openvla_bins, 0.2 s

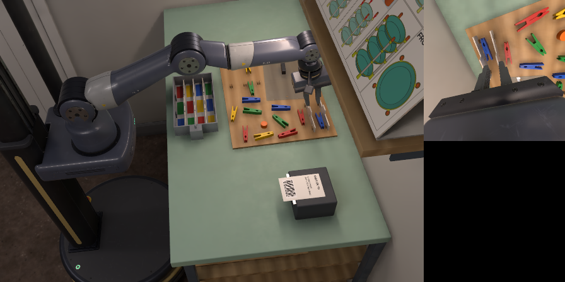R 322 -130 1354, 23 60 77, -97 22 11, 22. Base. Camera 1922, -8 -63 -77

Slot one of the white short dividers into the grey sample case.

128 132 133 128 128 128 52 128 128 128
